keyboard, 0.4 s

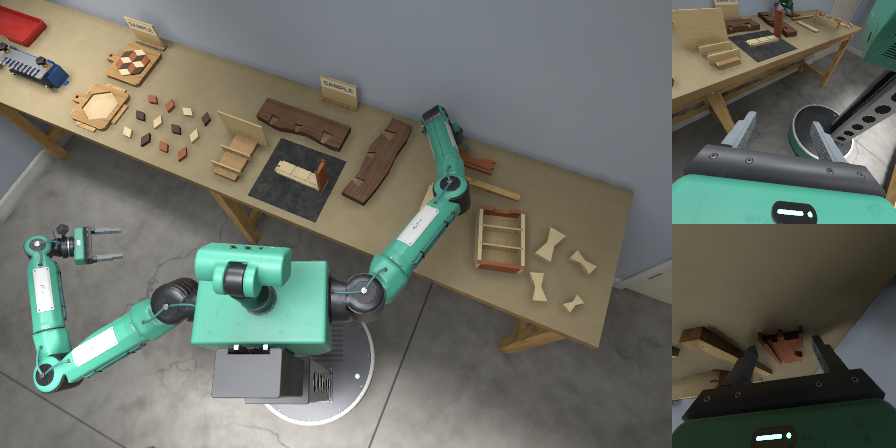R 379 1364 826, 58 77 -28, 43 0 90, 80. L -800 1209 451, 83 50 24, 28 1 -96, 80. Base. Camera 2204, -7 92 38, 100 7 0

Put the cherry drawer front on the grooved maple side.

R> a1 f2
